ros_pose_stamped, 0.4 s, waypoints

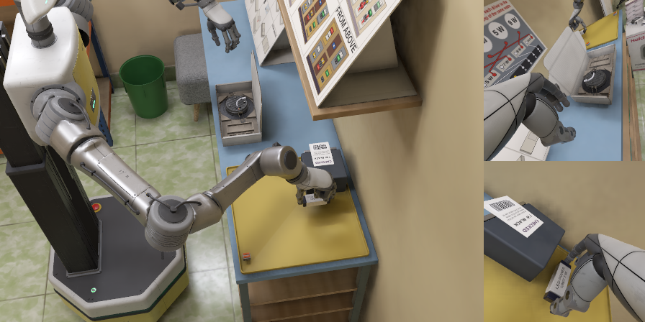R 728 -342 857, 0 0 -100, 100 -4 0, 52, tips 11 3 134, 17 94 136, 7 48 68, -11 46 60. L 542 305 935, 5 -7 -100, -63 77 -9, 40, tips 14 -23 134, 25 -79 136, 6 -79 136, -11 -79 132. Base. Camera 455 -1254 2170, 5 64 -77, 99 -15 -6
right_pose: {position: {x: 0.7280, y: -0.3425, z: 0.8565}, orientation: {x: 0.721, y: 0.692, z: 0.000, w: 0.001}}
right_gripper: {position: 0.0518}
right_thumb: {thumb_x: 0.0108, thumb_y: 0.0033, thumb_z: 0.1341}
right_index: {index_x: 0.0168, index_y: 0.0941, index_z: 0.1359}
right_middle: {middle_x: 0.0067, middle_y: 0.0484, middle_z: 0.0677}
right_ring: {ring_x: -0.0108, ring_y: 0.0465, ring_z: 0.0603}
left_pose: {position: {x: 0.5423, y: 0.3050, z: 0.9346}, orientation: {x: -0.335, y: 0.941, z: -0.043, w: 0.013}}
left_gripper: {position: 0.0399}
left_thumb: {thumb_x: 0.0140, thumb_y: -0.0226, thumb_z: 0.1342}
left_index: {index_x: 0.0251, index_y: -0.0788, index_z: 0.1356}
left_middle: {middle_x: 0.0062, middle_y: -0.0786, middle_z: 0.1355}
left_ring: {ring_x: -0.0112, ring_y: -0.0792, ring_z: 0.1316}
base: {forward: 0.0000, left: 0.0000, turn_left: 0.000}

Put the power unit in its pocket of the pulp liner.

right_pose: {position: {x: 0.7211, y: -0.3423, z: 0.8582}, orientation: {x: 0.721, y: 0.693, z: 0.000, w: 0.000}}
right_gripper: {position: 0.0366}
right_thumb: {thumb_x: 0.0118, thumb_y: 0.0183, thumb_z: 0.1341}
right_index: {index_x: 0.0174, index_y: 0.0800, index_z: 0.1354}
right_middle: {middle_x: 0.0067, middle_y: 0.0482, middle_z: 0.0679}
right_ring: {ring_x: -0.0108, ring_y: 0.0464, ring_z: 0.0604}
left_pose: {position: {x: 0.5424, y: 0.3050, z: 0.9346}, orientation: {x: -0.335, y: 0.941, z: -0.043, w: 0.013}}
left_thumb: {thumb_x: 0.0141, thumb_y: -0.0230, thumb_z: 0.1344}
left_middle: {middle_x: 0.0069, middle_y: -0.0781, middle_z: 0.1353}
left_ring: {ring_x: -0.0111, ring_y: -0.0793, ring_z: 0.1316}
base: {forward: 0.0000, left: -0.0002, turn_left: 0.000}
